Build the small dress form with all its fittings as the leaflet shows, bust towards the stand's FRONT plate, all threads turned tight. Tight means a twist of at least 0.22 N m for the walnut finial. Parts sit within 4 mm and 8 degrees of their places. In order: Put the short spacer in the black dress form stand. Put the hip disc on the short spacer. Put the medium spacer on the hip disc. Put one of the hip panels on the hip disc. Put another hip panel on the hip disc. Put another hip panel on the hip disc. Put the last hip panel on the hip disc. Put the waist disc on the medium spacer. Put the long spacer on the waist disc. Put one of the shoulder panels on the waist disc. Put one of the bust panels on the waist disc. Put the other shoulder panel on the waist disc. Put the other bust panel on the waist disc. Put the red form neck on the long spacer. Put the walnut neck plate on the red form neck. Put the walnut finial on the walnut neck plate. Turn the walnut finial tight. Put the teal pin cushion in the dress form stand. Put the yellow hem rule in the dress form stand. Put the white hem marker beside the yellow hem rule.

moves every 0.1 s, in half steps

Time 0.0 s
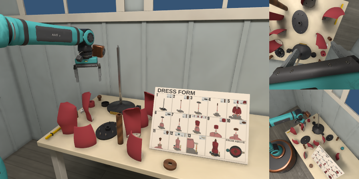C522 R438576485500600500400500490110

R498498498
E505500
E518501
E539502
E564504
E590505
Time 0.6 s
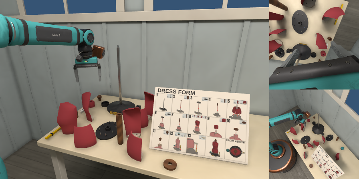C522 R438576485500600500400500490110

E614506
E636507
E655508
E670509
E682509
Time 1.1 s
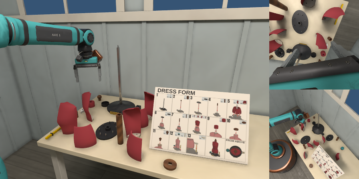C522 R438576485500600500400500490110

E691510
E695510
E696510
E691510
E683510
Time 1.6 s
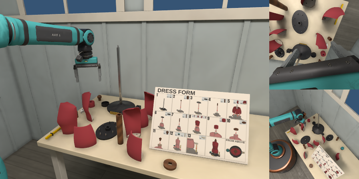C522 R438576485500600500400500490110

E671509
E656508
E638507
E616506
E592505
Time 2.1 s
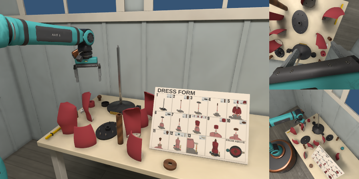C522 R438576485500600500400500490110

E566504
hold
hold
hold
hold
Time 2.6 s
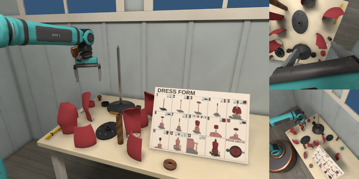C522 R438576485500600500400500490110

hold
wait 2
R483504513496498496500
R463512529491494489500
R436524556483486483500
R418534572476478480500
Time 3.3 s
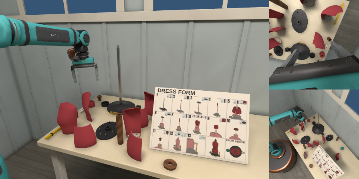C522 R431579491506600494401505486110

R406546578468472481500
R402556577460468481460
R407570570451470482460
R412586560447474484460
R424604541442480486467
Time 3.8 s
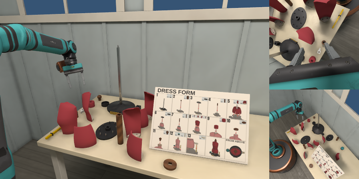C522 R412593506524591466408510463060

R435618521441486487500
R455624495445490488500
R470624476451494491500
R487610466463496493500
R496592465475498497500
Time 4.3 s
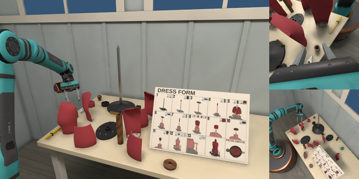C522 R405618504533571438411502454056

R501568473486500498500
R502546483
R501526490497500500500
R500514494
R500506497
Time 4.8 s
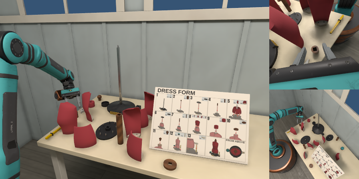C522 R405627501534568435411500454056

hold
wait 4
R500496497
R498496496
hold
hold
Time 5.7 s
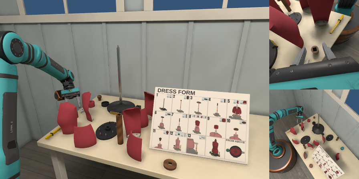C522 R405627501534568435411500454056

hold
R501516496
R504534493
R505550488
R506552487
R505542488
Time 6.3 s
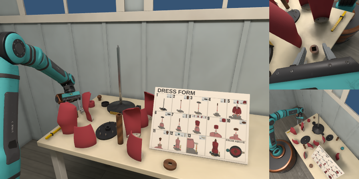C522 R406634500534568435411500454056

R504530490
R502516494
hold
hold
R499498499500500500463
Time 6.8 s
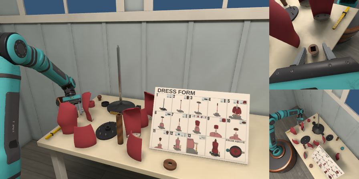C522 R406638499534568435411500454056

hold
hold
hold
hold
hold
R500480500
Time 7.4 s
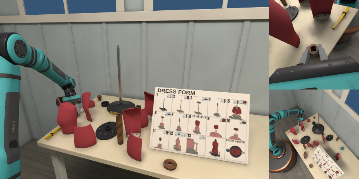C522 R406638499534568435411500454028

R500460503500498500500
R504430511501492501500
R509406524501486501500
R515382535499480501500
R521368542499476501500
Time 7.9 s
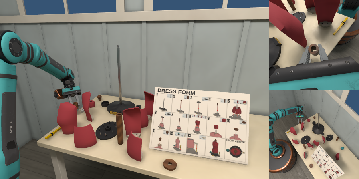C522 R408622503538569438415499447028

R530360544499474501500
R538356541500474500500
R552356535499474498500
R561358528499476498500
R572360519500478497500
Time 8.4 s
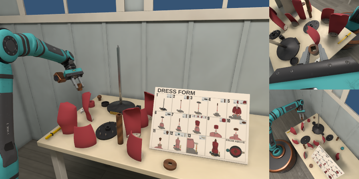C522 R417593511548569446426498433028

R577364512500480497500
R581366507501480497500
R582366504501480497500
R584366505501480497500
R586368504501482497500
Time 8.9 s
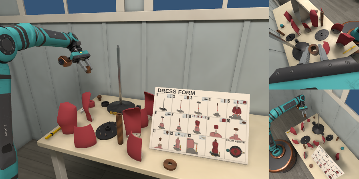C522 R434565513555569454436499423028

R588370506500482496500
R591372507500482496500
R596376511500480496500
R604380517501480497500
R609390524501478497500
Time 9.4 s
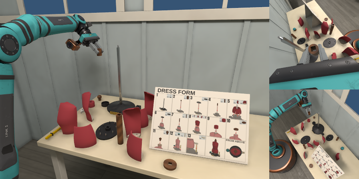C522 R454540516561569462447500415028

R614400532499476498500
R615418537499476496500
R611432539499478496500
R599450539500480498500
R582464533500484498500
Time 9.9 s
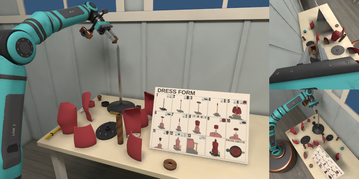C522 R476525524567569472461500408028

R553484524500488498500
R528502512
R508510503
hold
R500502498
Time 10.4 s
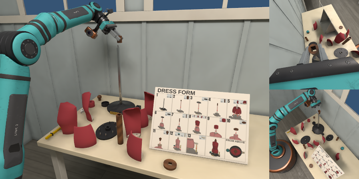C522 R482525526568568474465500406028

hold
hold
hold
R498498496
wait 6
R496496496
hold
hold
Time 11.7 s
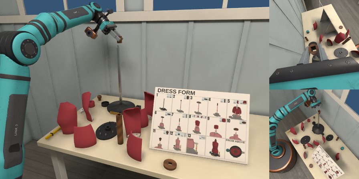C522 R481526526568568474465500406028

R489500509
R482506520
R480516522
R484524516
R491524505
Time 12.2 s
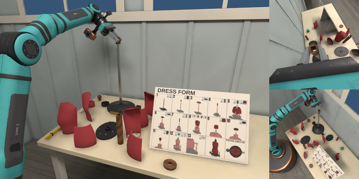C522 R479528530568568474465500406028

R494522501
R498514498
hold
hold
hold
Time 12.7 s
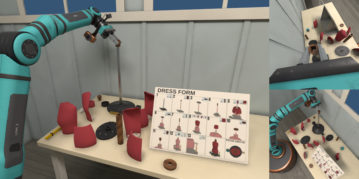C522 R479532530568568474465500406028

hold
R498500498
R498504498
R498508498
R498508498
R498508498
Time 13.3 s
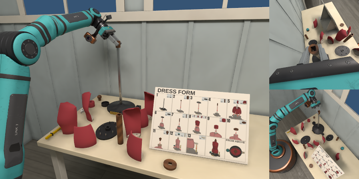C522 R479533530568568474465500406028

R498506498
R498504498
hold
hold
hold
R498516496
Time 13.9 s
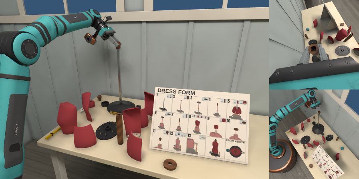C522 R479534530568568474465500406028

R498538496
R498568496
R498588498
R498602498
R498606498
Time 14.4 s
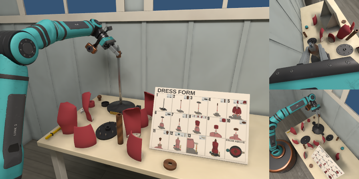C522 R479551530569568474465500406028

R498606496500500502500
R498606496
R498606498
R498606498
R498606498
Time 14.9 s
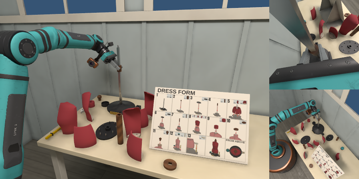C522 R479574530568568474465500406028

R498608498
R498608496
R498608496
R498606498
R498606498
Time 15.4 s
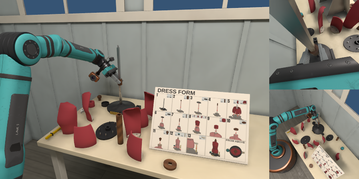C522 R479597530568568474465500406028

R498606498
R498606496
R498606498
R498602496
R498592498
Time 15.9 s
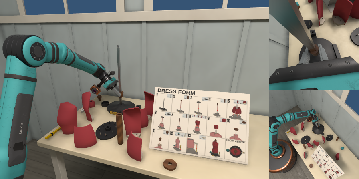C522 R479619530568568474465500406028

R498580498
R498558496
R498540498
R498520498
hold
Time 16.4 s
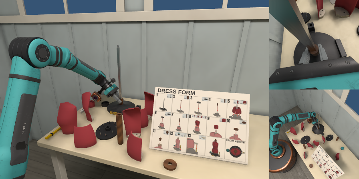C522 R479631530568568474465500406028

hold
hold
R498496498500500500516
hold
hold
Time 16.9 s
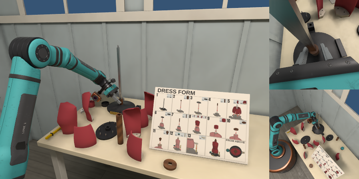C522 R478631530568569474465500406044

R500498498
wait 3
R482480504
R465462510
R450446516
R443444515500502500500
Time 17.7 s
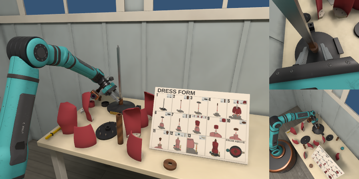C522 R474626531568568474465500406044

R443458493498512500500
R441472461498524500500
R441486421496540501500
R443492394498552500496
R460500376498560500500
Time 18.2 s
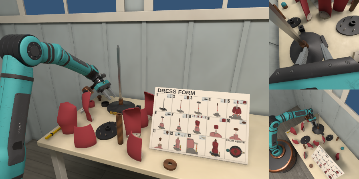C522 R462621523562568461448498415040

R479506368501564502500
R500508366503566503500
R513510366505568504500
R519512365504568502500
R518512363503568500500
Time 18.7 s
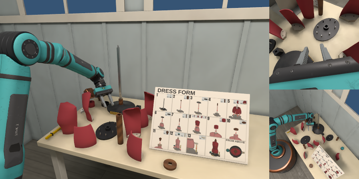C522 R462623496537570439415499447040

R511514364500564500500
R501514369498560499500
R498512386496552499500
R494510404495544497500
R495508428495532497500
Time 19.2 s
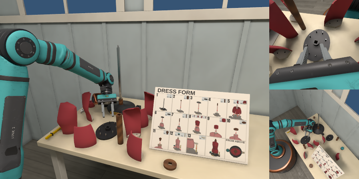C522 R463626470510569429401499485040

R495504448496522498500
R496502469498512499500
R499500483
R498500493500502500500
hold
